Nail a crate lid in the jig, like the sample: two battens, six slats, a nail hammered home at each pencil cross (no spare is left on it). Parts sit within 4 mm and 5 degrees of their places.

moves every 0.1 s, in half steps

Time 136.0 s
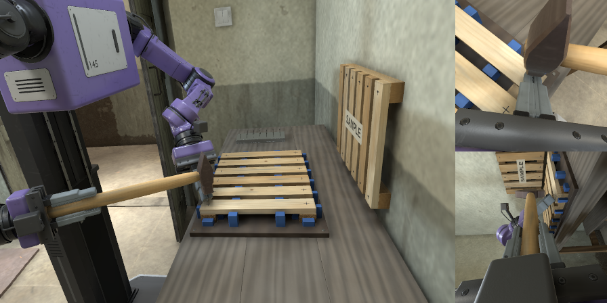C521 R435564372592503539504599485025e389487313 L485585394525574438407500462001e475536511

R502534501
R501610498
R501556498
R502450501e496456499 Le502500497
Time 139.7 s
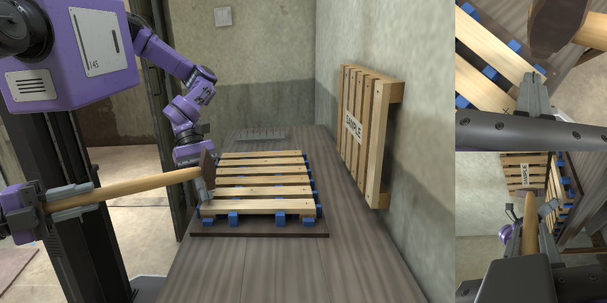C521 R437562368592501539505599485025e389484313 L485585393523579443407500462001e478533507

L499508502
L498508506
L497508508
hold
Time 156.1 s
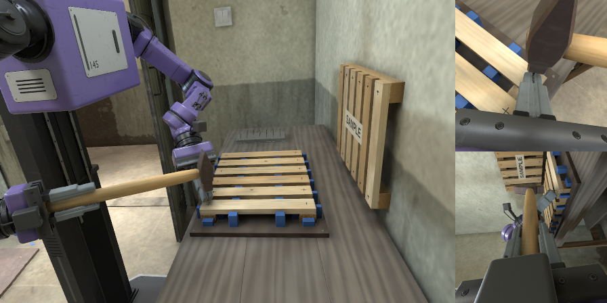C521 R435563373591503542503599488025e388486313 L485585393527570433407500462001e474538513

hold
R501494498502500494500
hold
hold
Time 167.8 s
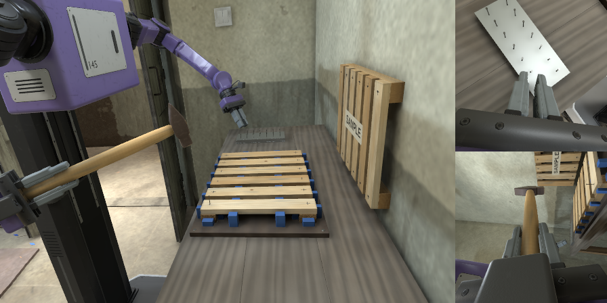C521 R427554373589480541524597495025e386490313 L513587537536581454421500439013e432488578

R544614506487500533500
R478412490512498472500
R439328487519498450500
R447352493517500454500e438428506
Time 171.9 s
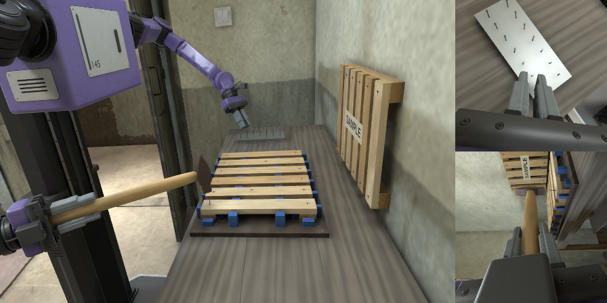C521 R432565372591491541514599492025e391495313 L514587536535582454421500439013e433487578

R482462502503500488500
R552664516481500545500
R569698513478500557500
R516524498499498504500
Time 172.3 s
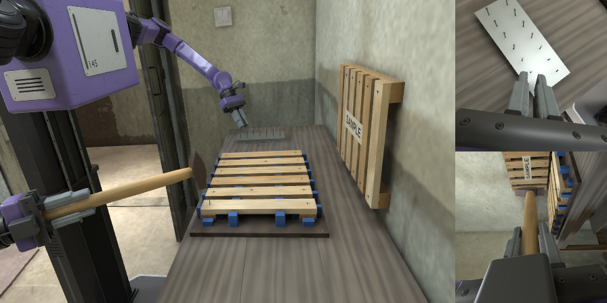C521 R434572373592501540505599488025e394498313 L513587537535581454421500439013e432487578

R455354488519498455500
R436332488518500456500
R456382497
hold
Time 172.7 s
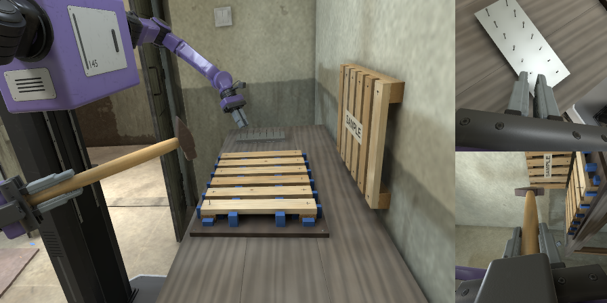C521 R427554372590481540523597495025e385489314 L513587537536581454421500439013e433487578

hold
hold
R498494499503500492500
hold
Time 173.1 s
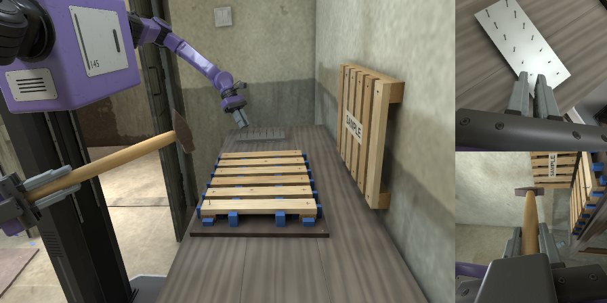C521 R428553372589479540524597496025e384489314 L514587536535582454421500439013e433487578

hold
R502496501503500492500
R503496499
hold
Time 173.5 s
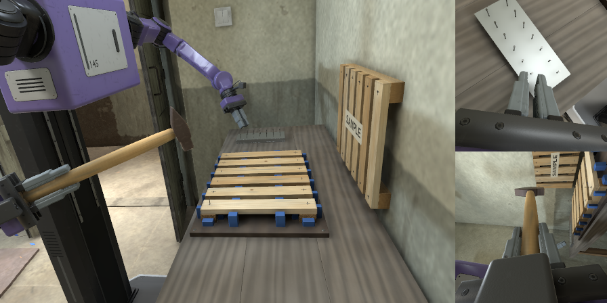C521 R427553372589478540526596496025e386490314 L514587536535581454421500439013e432487578

hold
R496484502501498491500
R494476501501498488500
R494476501
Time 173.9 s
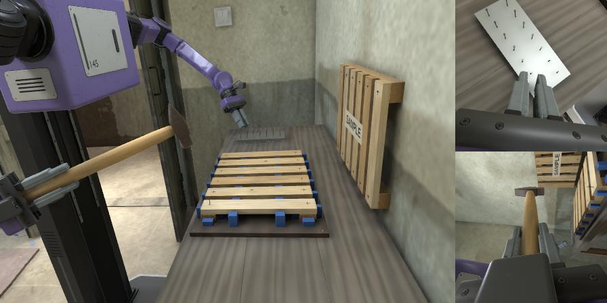C521 R427552372588476541528596496025e385489314 L513587536535581454421500439013e432487578

R503506502498500499500
R543632512485502536500
R575742522473500569500e618610493
R544632513485500536500e567564495
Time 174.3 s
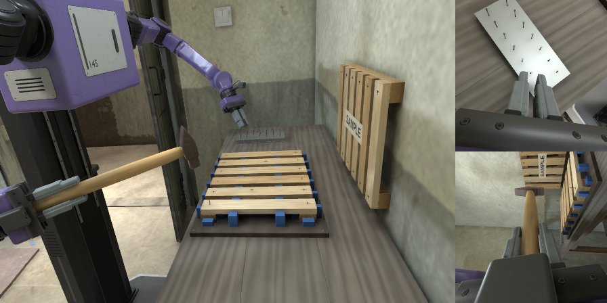C521 R431566373591492541513599490025e392496313 L513587537535581454421500439013e432487578

R478418493511500473500e455456506
R438316484522500447500e401400507
R445342489e421420506
R503526509498500499500e531524497
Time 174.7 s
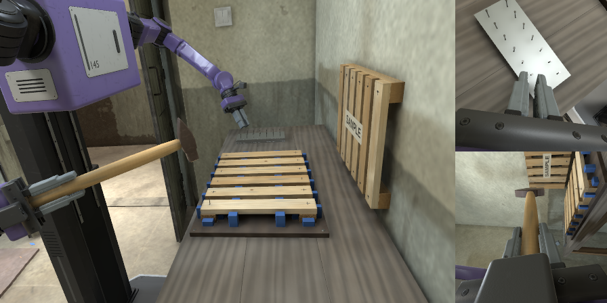C521 R428554372589479540525597494025e385490314 L513587536535581454421500439013e432487578

R566714521477500559500e613602495
R557664512483500546500e589578493
R492456494508500484500
R441322487523502445500
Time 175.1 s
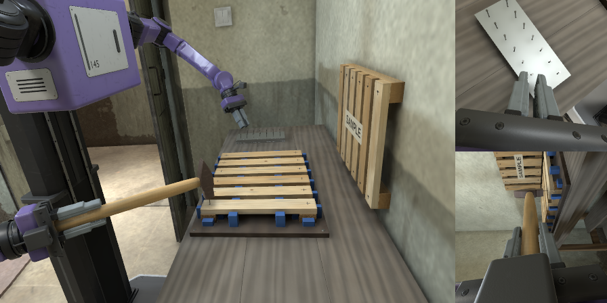C521 R435573373591497542509599489026e396500313 L514587536535582454421500439013e432487578

R437324489519502447500
R488484504503500488500
R556686517479500551500
R566694513479500556500
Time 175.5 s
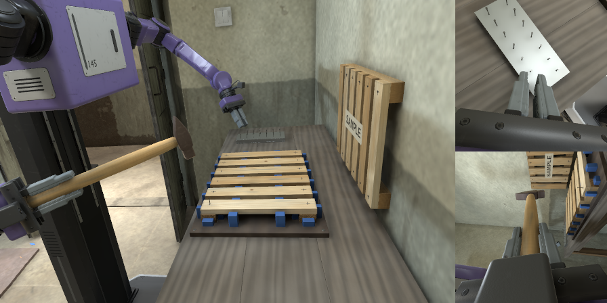C521 R429562373591487540518598491025e391495313 L513587537536581454421500439013e432487578

R511510498500498500500
R450334485522500447500
R434316487521500449500
R470422499510500471500
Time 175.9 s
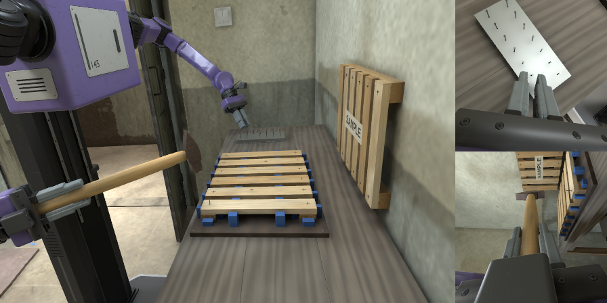C521 R429557372590482540522597493025e387492313 L514587536535581454421500439013e433487578

R537622513489500531500
R575724517475500565500e609600499
R535590505491500523500e541538497
R468388490516500462500e441444505
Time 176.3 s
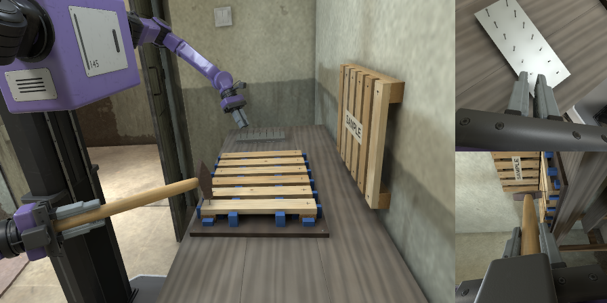C521 R436575373591498541508599487026e398502313 L514587536535582454421500439013e432487578

R434324487519500455500e398402503
R447356493e419420505
Re468468505
hold
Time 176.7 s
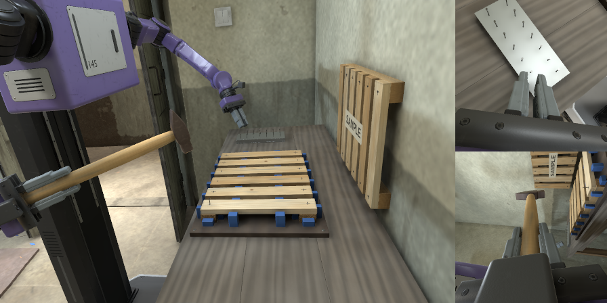C521 R427553372589479540525597494025e385489314 L513586537536581454421500439013e432487578

hold
R501492498503500492500
hold
hold
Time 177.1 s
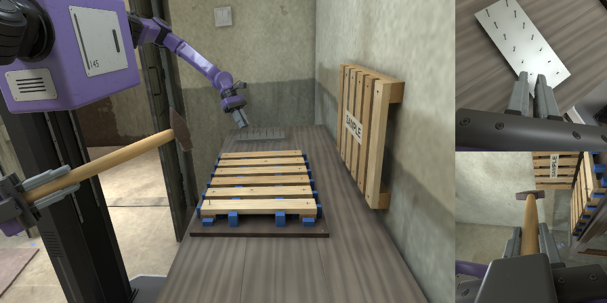C521 R427553371589478540526596495025e385489314 L514587536535581454421500439013e432487578

hold
R503496499502500494500
hold
hold
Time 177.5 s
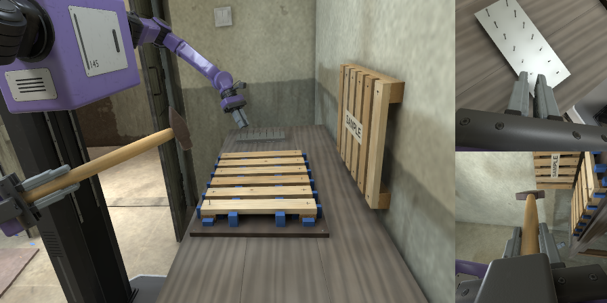C521 R427553371589478540527596495025e385490314 L514587536535581454421500439013e432487578

hold
R501482496518496498500
R500472490533494501500
R500472490533496501500
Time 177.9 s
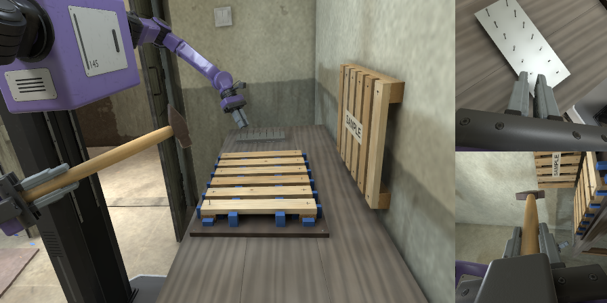C521 R427552371589476540526597501025e384489314 L514587536535581454421500439013e432487578

R506502495518498505500
R542624509494500537500
R577742521474500570500e625610491
R551652513483500542500e581570492
